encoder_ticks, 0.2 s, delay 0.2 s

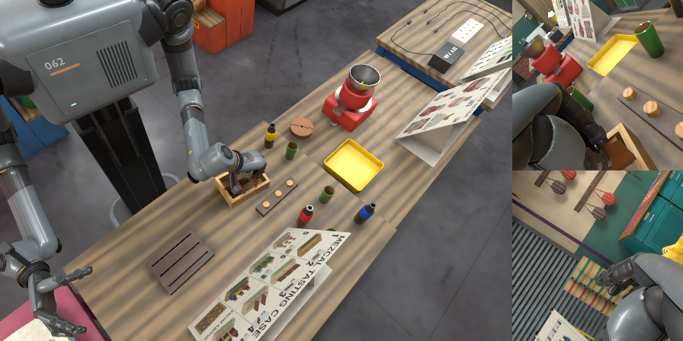R joints -30 12 1 101 -32 33 138, 459 -284 218, 60 79 14, 80 -60 0, 96, tips 17 -13 122, 29 106 123, 6 107 125, -18 107 121. L joints -10 9 -27 108 -38 -108 100, 392 273 94, -2 11 -99, -12 -99 -11, 0, tips 16 -39 123, 24 -53 125, 6 -53 124, -14 -43 56. Torso joints 818. Camera 748 -98 979, -35 38 -86, 63 78 8
1708,2189,2060,3196,1687,2427,3619,96,17,-13,122,29,106,123,6,107,125,-18,107,121,1933,2154,1737,3280,1613,814,3181,0,16,-39,123,24,-53,125,6,-53,124,-14,-43,56,818

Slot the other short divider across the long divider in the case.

1708,2189,2060,3196,1688,2427,3619,96,17,-13,122,29,106,124,6,107,125,-18,107,121,1902,2161,1726,3295,1597,852,3219,0,22,-73,104,22,-33,114,6,-37,116,-14,-43,56,818
